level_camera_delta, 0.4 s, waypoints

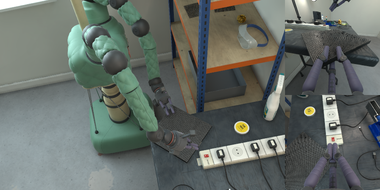R 82 1332 657, 71 71 4, 40 -36 -84, 2. L -26 1461 937, 32 0 -95, -82 -50 -28, 24. Camera 1474, -10 80 59, 99 12 0

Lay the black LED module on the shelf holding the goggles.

R500500500500500500498 L485454526500500500476
